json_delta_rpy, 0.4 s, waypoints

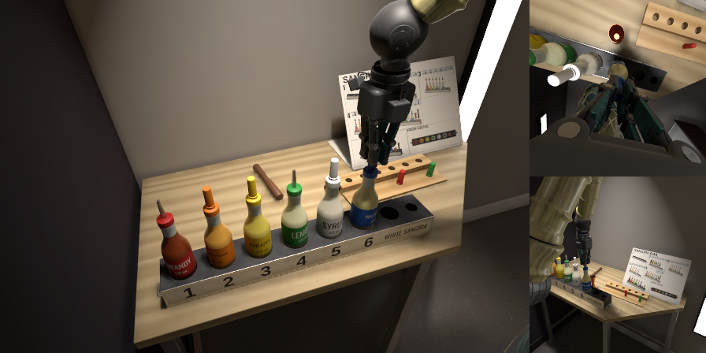R 540 -180 259, 1 1 -100, -30 -95 -1, 10. Camera 208 276 623, 68 -40 -61, -55 -84 -6

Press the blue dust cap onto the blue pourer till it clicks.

{"arm": {"position": {"x": -0.5, "y": 0.0, "z": 9.6}, "rotation": {"roll": 0.0, "pitch": 0.4, "yaw": -0.1}, "grip": 0.32}}
